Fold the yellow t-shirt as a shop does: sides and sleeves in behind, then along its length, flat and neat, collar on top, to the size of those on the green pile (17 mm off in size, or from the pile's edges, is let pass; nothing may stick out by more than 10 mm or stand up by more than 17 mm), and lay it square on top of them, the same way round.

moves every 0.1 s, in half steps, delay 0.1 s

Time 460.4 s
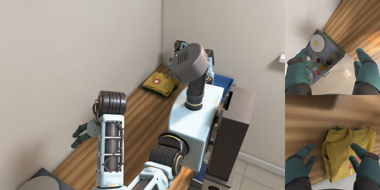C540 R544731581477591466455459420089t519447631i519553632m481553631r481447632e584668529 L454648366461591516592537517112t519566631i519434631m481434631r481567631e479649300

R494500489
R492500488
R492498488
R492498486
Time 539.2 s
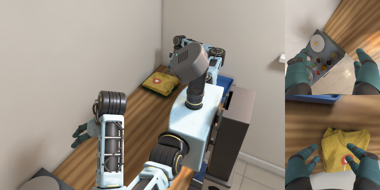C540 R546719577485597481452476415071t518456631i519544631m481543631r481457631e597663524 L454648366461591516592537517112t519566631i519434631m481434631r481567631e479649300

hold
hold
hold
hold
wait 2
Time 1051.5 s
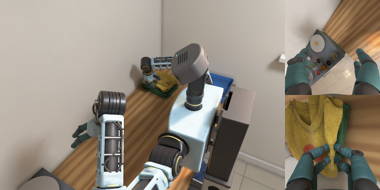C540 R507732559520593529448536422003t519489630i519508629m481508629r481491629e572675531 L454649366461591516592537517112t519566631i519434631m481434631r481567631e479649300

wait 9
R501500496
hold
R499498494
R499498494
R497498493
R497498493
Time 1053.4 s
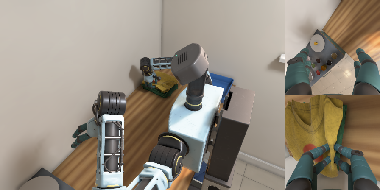C540 R506732557520593529448536422003t519489630i519508629m481508629r481491629e571675531 L454649366461591516592537517112t519566631i519434631m481434631r481567631e479649300

hold
hold
R502500498
R502500498
hold
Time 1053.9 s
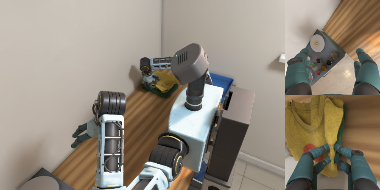C540 R506732557520593529448536422003t519489630i519508629m481508629r481491629e571675531 L454649366461591516592537517112t519566631i519434631m481434631r481567631e479649300

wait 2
R500498498
R501498496
R499498494
hold
R499498494
R499498494
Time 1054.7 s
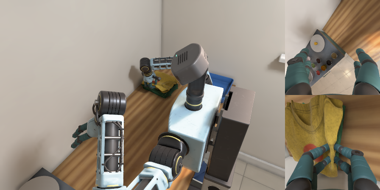C540 R506732556520593529448536422003t519489630i519508629m481508629r481491629e571675531 L454649366461591516592537517112t519566631i519434631m481434631r481567631e479649300

R497498493
hold
R499498494
R499498494
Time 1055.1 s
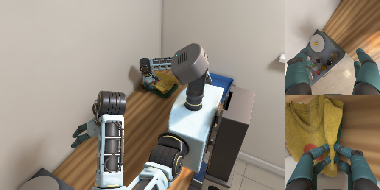C540 R505732555520593529448536422003t519489630i519508629m481508629r481491629e570676531 L454649366461591516592537517112t519566631i519434631m481434631r481567631e479649300

hold
R499500496
hold
hold
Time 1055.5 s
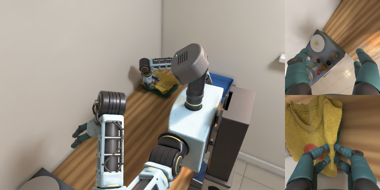C540 R505732555520593529448536422003t519489630i519508629m481508629r481491629e570676531 L454649366461591516592537517112t519566631i519434631m481434631r481567631e479649300

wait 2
R500498498
R499498496
hold
R499498494
hold
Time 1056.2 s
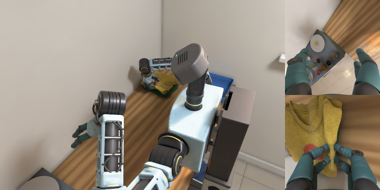C540 R505732554520593529448536422003t519489630i519508629m481508629r481491630e570676531 L454649366461591516592537517112t519566631i519434631m481434631r481567631e479649300

R499498494
hold
R499500494
R499500496
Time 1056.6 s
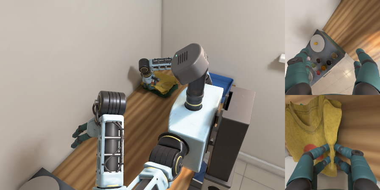C540 R504732554520593529448536422003t519489630i519508629m481508629r481491629e570676531 L454649366461591516592537517112t519566631i519434631m481434631r481567631e479649300

R499500494
R499498496
R499498496
hold
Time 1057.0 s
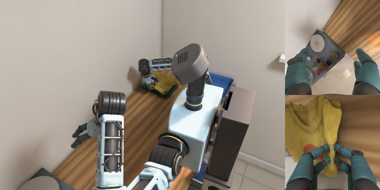C540 R504732553520593529448536422003t519489630i519508629m481508629r481491629e569676531 L454649366461591516592537517112t519566631i519434631m481434631r481567631e479649300

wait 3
R501498496
hold
R501498494
R501500494
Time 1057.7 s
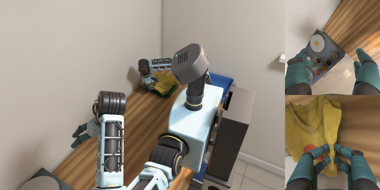C540 R504732552520593529448536422003t519489630i519508629m481508629r481491629e569676531 L454649366461591516592537517112t519566631i519434631m481434631r481567631e479649300

R501500494
hold
R502498500
R504498503
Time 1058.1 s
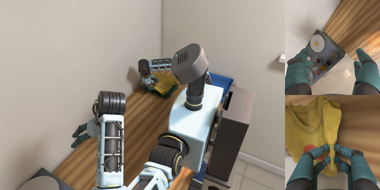C540 R504732552520593529448536422003t519489630i519508629m481508629r481491629e569676531 L454649366461591516592537517112t519566631i519434631m481434631r481567631e479649300

R503498505
R505498505
R505498505
R507498505
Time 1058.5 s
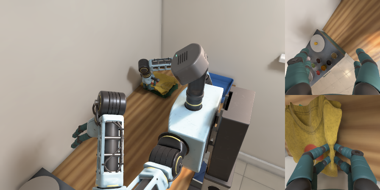C540 R504732552520593529448536422003t519489630i519508629m481508629r481491629e569676531 L454649366461591516592537517112t519566631i519434631m481434631r481567631e479649300

R507498507
R507498507
R505498507
R505498507
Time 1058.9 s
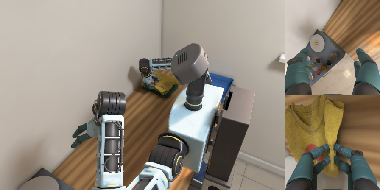C540 R505732554520593529448536422003t519489630i519508629m481508629r481491629e570676531 L454649366461591516592536517112t519566631i519434631m481434631r481567631e479649300

R507498507
R507500507
R507500507
R507500507
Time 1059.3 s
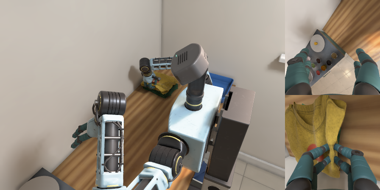C540 R506732555520593529448535422003t519489630i519508629m481508629r481491629e571676531 L454649366461591516592536517112t519566631i519434631m481434631r481567631e479649300

R507500507
R507502507
R507502507
R505502507
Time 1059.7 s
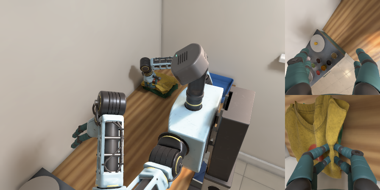C540 R506732556520593529448535422003t519489630i519508629m481508629r481491629e571675531 L454649366461591516592536517112t519566631i519434631m481434631r481567631e479649300

R505502507
R505502505
R505502505
hold
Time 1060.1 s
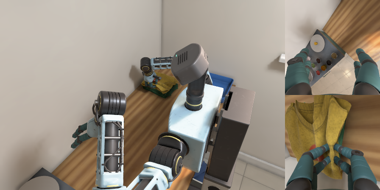C540 R507732558520593529448536422003t519489630i519508629m481508629r481491629e572675531 L454649366461591516592536517112t519566631i519434631m481434631r481567631e479649300

R504500503
hold
hold
hold
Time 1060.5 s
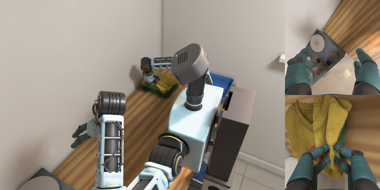C540 R507733558520593529448536422003t519489630i519508629m481508629r481491629e572675531 L454649366461591516592536517112t519566631i519434631m481434631r481567631e479649300

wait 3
R502502500
hold
hold
R502500500
hold
hold
R502498500497500504500
R502496500493500507500
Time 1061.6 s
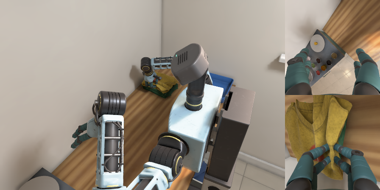C540 R507733558520594529448535422003t519489630i519508629m481508629r481491629e572675531 L454649366461591516592536517112t519566631i519434631m481434631r481567631e479649300

R504496503488500508500
R504494503486500510500
R504494503486500510500
R502494500486500510500
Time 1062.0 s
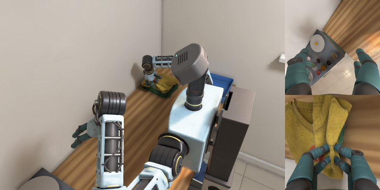C540 R508732559515596523446528420003t519489630i519508629m481508629r481491629e574674531 L454649366461591516592536517112t519566631i519434631m481434631r481567631e479649300

R502494500488500510500
R502494500488500508500
Rt500501499i500497498m500497498r500504498
R500494498495500503500t500488501i500512501m500513501r500488501
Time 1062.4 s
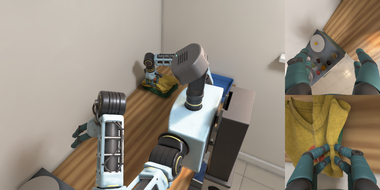C540 R508731559511598516445519419003t519490630i519509629m481508629r481491629e576673531 L454649366461591516592537517112t519566631i519434631m481434631r481567631e479649300

R499494496t500479501i500523502m500523502r500478502
R499494494t500478501i500525502m500525502r500476501
R499492494t500487500i500517501m500517501r500484501
R497492491t500495500i500508500m500508500
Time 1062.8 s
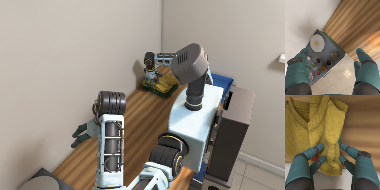C540 R507731558510598515445517418043t519469631i519529631m481529631r481472631e576673531 L454649366461591516592537517112t519566631i519434631m481434631r481567631e479649300

R497490491
R497490491
hold
hold
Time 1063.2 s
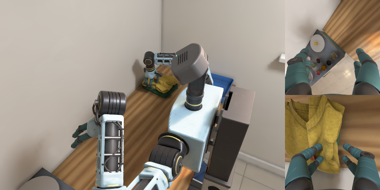C540 R507729557510598515445517418050t519467631i519533631m481533631r481467631e576673531 L454649366461591516592537517112t519566631i519434631m481434631r481567631e479649300

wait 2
R500494498
R500488498
R502480498
R502478498
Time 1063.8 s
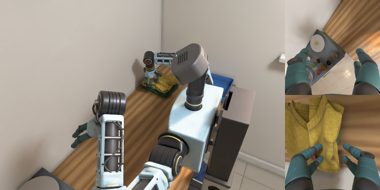C540 R506728557510598515445517418050t519467631i519533631m481533631r481467631e576673531 L454649366461591516592537517112t519566631i519434631m481434631r481567631e479649300

R502476498
R502474498t500494500i500506500m500506500r500494500
R502472498t500482500i500518500m500518500r500482500
R505472497t500471500i500529500m500529500r500471500
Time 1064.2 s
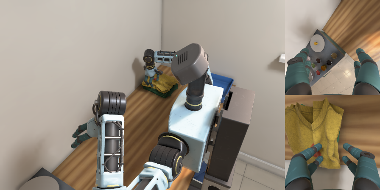C540 R507725557510598515445517418052t519466631i519534631m481534631r481466631e576672531 L454649366461591516592537517112t519566631i519434631m481434631r481567631e479649300

R509472497498500502500t500464495i500536495m500536495r500463495
R513472498495500503500t500462486i500540486m500540486r500459486
R518472499495500505500t500468483i500536481m500536481r500463481
R524472500495500505500t500478485
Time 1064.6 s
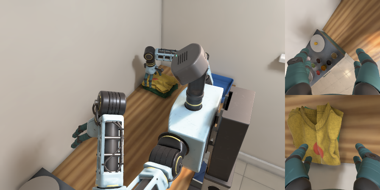C540 R508720556509599514445516418112t519427627i519570628m481570628r481430629e577671531 L454649366461591516592536517112t519566631i519434631m481434631r481567631e479649300

R529472499495500505500t500489492
R533472500495500503500
R536472501495500503500
R538472501495500503500
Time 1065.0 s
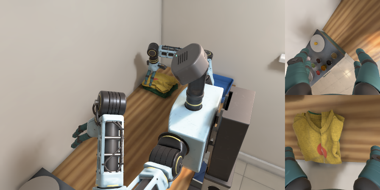C540 R512715556506599511445512418112t519406613i519592615m481591615r481406613e582669530 L454649366461591516592537517112t519566631i519434631m481434631r481567631e479649300

R540474501495500503500
R543476500495500503500
R543478500495500503500
R543478500495500503500
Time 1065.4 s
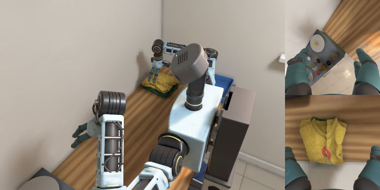C540 R518711557504600508444509417112t519405613i519592615m481592615r481406613e588665528 L454649366461591516592536517112t519566631i519434631m481434631r481567631e479649300

R538480501495500503500
R535482500
R524488500
hold
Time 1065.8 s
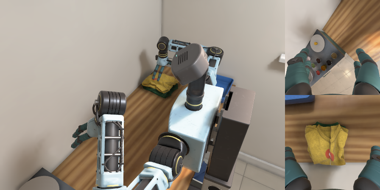C540 R525708557502600506444506417112t519405613i519592615m481592615r481405613e594663526 L454649366461591516592537517112t519566631i519434631m481434631r481567631e479649300

hold
hold
hold
hold
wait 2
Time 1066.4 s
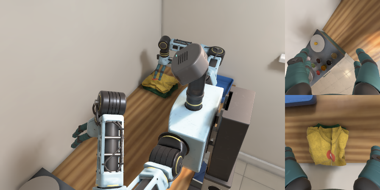C540 R526707557502600505444505417112t519405613i519592615m481592615r481405613e595662525 L454649366461591516592537517112t519566631i519434631m481434631r481567631e479649300

R506500509498500502500
R513500519497500504500
R521500532495500505500
R525498541493500505500
R528498546493500505500
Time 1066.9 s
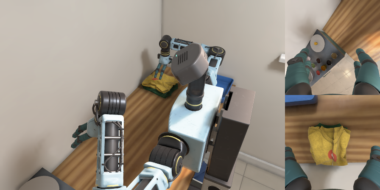C540 R528707560500600504444503417112t519405613i519592615m481592615r481405613e596662525 L454649366461591516592536517112t519566631i519434631m481434631r481567631e479649300

R526498547493500505500
R523498541495500505500
R521498532495500503500
R515498519
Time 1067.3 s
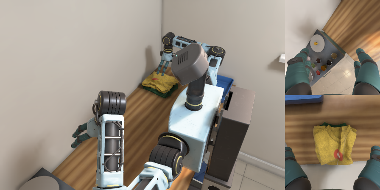C540 R532707568497600499444497417112t519405613i519592615m481592615r481405613e596662525 L454649366461591516592537517112t519566631i519434631m481434631r481567631e479649300

hold
hold
hold
hold
hold
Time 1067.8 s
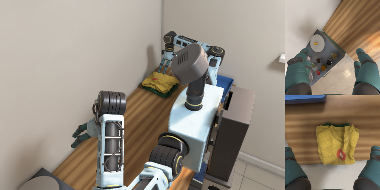C540 R534707570497600498444496417112t519405613i519592615m481592615r481405613e595662525 L454649366461591516592537517112t519566631i519434631m481434631r481567631e479649300

hold
R500498498
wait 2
R500498500t500514509i500487509m500487509r500513509
R500500500502500500500
R500502502i500487508m500487508r500512507
R500504502t500511507i500490505m500490505r500509504
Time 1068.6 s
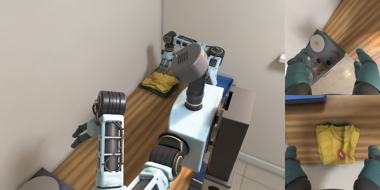C540 R533707571497600498444496417112t519415620i519585620m481584620r481413619e595662525 L454649366461591516592537517112t519566631i519434631m481434631r481567631e479649300

R498504502502500498500t500512507i500492504m500492504r500509505
R497506504t500512507i500487507m500487507r500511507
R497506504502498498500t500512505r500511507
R497506504502498498500t500509504i500490505m500490505r500511506
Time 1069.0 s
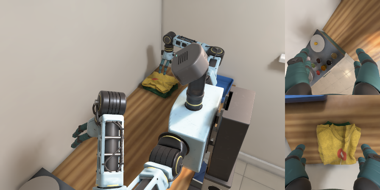C540 R533708571497600499444498417112t519429628i519573626m481573626r481424625e595662525 L454649366461591516592537517112t519566631i519434631m481434631r481567631e479649300

R497506504t500510502i500491502m500491502r500512503
R497506504502500498500t500514501i500485501m500486501r500511502
R497506504502500498500t500512500m500487500r500514501
R497508504502500498500t500511500i500488500m500488500r500513500
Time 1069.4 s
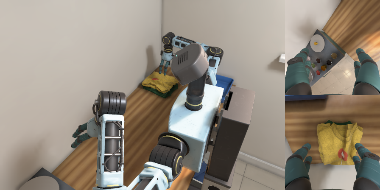C540 R532710572498600500445499417102t519442631i519560631m481560631r481438631e594663526 L454649366461591516592537517112t519566631i519434631m481434631r481567631e479649300

R497508504502500498500t500511500i500488500m500489500r500512500
R495508503503500496500t500512500i500488500m500488500r500511500
R495508503t500511500i500488500m500488500r500512500
R495508503505498497500t500511500i500488500m500489500r500512500
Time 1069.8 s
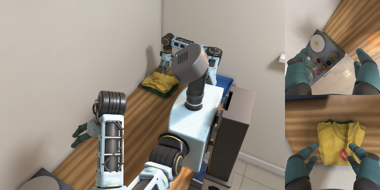C540 R532711573500600501445501417073t519457631i519546631m481546631r481452631e593664526 L454649366461591516592537517112t519566631i519434631m481434631r481567631e479649300

R497508506t500512500i500488500m500488500r500512500
R497508506t500512500i500488500m500488500r500512500
R497510506502500498500t500512500i500488500m500488500r500512500
R497510504502500498500t500513500i500488500m500488500r500512500
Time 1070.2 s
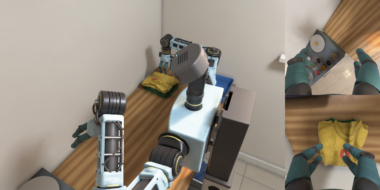C540 R531713574501600503446503416046t519471631i519532631m481533631r481465631e591664527 L454649366461591516592537517112t519566631i519434631m481434631r481567631e479649300

R495510503502500498500t500513500i500488500m500487500r500512500
R497510504502500498500t500512500i500487500m500487500r500513500
R497510504t500506500i500488500m500487500r500513500
R497510504t500504500i500494500m500494500r500511500
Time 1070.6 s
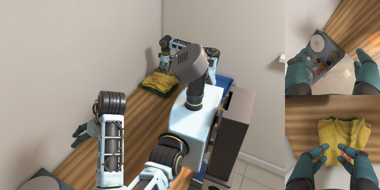C540 R530715575502600504446505416017t519486632i519519631m481519631r481479631e590665528 L454649366461591516592537517112t519566631i519434631m481434631r481567631e479649300

R497510504i500495500m500495500r500506500
R497510504t500503499i500496499m500496499r500503499
R497510504t500501500i500498500m500498500r500502500
R495510503
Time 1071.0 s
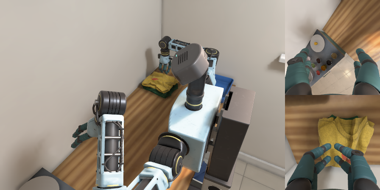C540 R529717576502600504446505416005t519490631i519511631m481511631r481488631e589666528 L454649366461591516592537517112t519566631i519434631m481434631r481567631e479649300

R495510503t500499500r500501500
R497508504
R497508504
R498508502
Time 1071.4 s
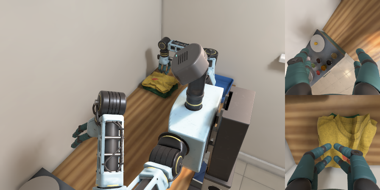C540 R528719577503600504446505416004t519490631i519510631m481510631r481490631e588666528 L454649366461591516592537517112t519566631i519434631m481434631r481567631e479649300

R498510502
R498510502
R498508502
R498508502
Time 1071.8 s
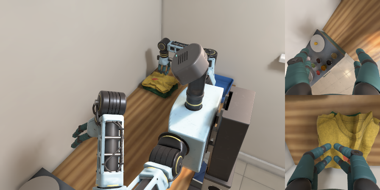C540 R528721578502600504446505416005t519490631i519510631m481510631r481490631e587667529 L454649366461591516592537517112t519566631i519434631m481434631r481567631e479649300

R498508502
R500508502
R500506502
R498506502
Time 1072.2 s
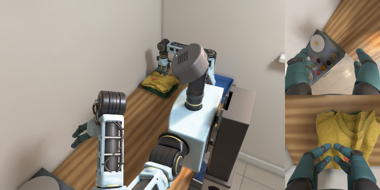C540 R527722578502600504446505416005t519490631i519510631m481510631r481490631e586667529 L454649366461591516592537517112t519566631i519434631m481434631r481567631e479649300

R498506502
R498506500
R500506500
R500504500
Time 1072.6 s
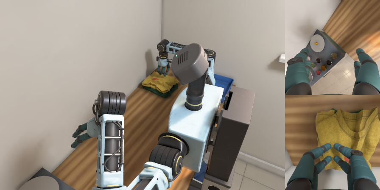C540 R527723579502600504446505416005t519490631i519510631m481510631r481490631e586668529 L454649366461591516592537517112t519566631i519434631m481434631r481567631e479649300

R500502500
hold
hold
hold
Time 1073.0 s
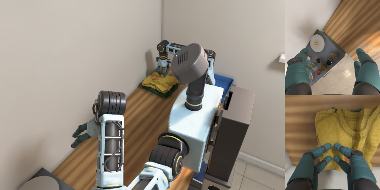C540 R527724579502600504446505416005t519490631i519510631m481510631r481490631e585668529 L454649366461591516592537517112t519566631i519434631m481434631r481567631e479649300

R502500498
R502502498
R502506498
R500508498
R500508498
R500508498
